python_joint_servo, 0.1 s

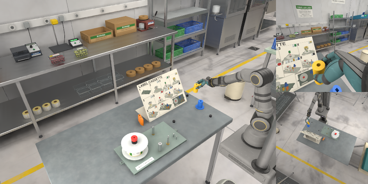R joints -16 10 -31 120 -66 -17 124, 567 -39 224, 52 55 -66, 72 -69 0, 28, tips 12 19 104, 18 59 105, 4 60 105. Torso joints 581. Base. Camera -258 1069 1062, 69 -47 -55, -59 -81 -4
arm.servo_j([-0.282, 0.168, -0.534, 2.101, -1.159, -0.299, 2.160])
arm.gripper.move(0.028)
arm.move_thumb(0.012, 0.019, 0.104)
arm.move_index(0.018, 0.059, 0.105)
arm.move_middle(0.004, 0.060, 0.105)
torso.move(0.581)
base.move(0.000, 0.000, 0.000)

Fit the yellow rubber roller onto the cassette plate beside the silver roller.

arm.servo_j([-0.405, 0.179, -0.486, 2.120, -0.933, -0.261, 1.973])
arm.gripper.move(0.013)
arm.move_thumb(0.014, 0.038, 0.098)
arm.move_index(0.018, 0.046, 0.102)
arm.move_middle(0.004, 0.054, 0.104)
